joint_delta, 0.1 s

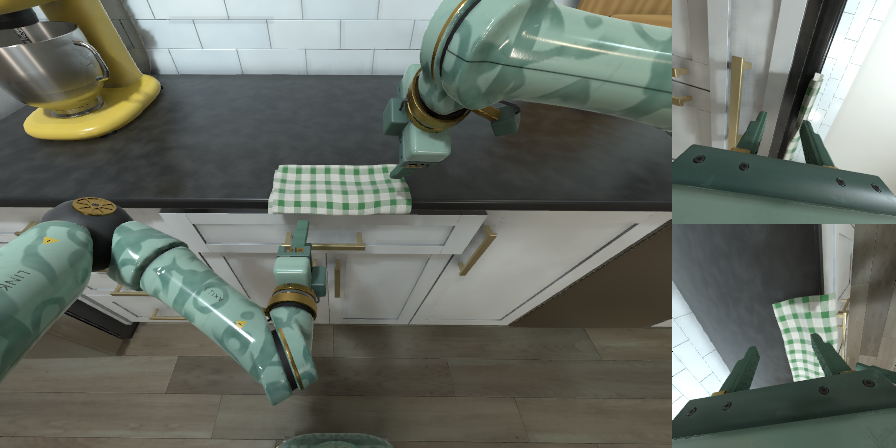R joints 112 35 -84 117 102 -105 23, 551 -99 267, 56 9 -83, -83 0 -56, 72. L joints 86 18 -119 130 51 -158 89, 470 58 133, 99 -2 -16, 16 1 99, 46. Torso joints 226. Base. Head 0 50. Camera 193 0 505, 64 0 -77, 0 -100 0

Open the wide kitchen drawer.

L440486476427387521482500 B500500500
